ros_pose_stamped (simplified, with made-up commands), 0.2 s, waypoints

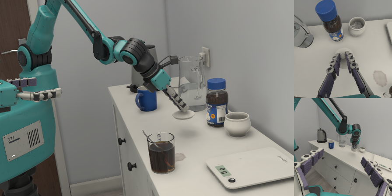R 456 -146 1065, 19 97 -13, 97 -20 -12, 116. L 674 219 913, 33 49 -81, 83 -56 0, 18. Camera 1246 -822 1307, -54 79 -29, 84 54 -9
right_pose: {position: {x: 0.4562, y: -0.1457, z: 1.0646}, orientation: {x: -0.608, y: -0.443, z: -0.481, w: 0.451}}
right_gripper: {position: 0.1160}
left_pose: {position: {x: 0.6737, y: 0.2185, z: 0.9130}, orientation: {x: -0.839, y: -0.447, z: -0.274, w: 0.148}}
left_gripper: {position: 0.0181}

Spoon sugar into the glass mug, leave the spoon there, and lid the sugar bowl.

right_pose: {position: {x: 0.4562, y: -0.1454, z: 1.0646}, orientation: {x: -0.608, y: -0.443, z: -0.481, w: 0.451}}
left_pose: {position: {x: 0.7339, y: 0.2365, z: 0.9214}, orientation: {x: -0.862, y: -0.400, z: -0.285, w: 0.128}}
left_gripper: {position: 0.0004}
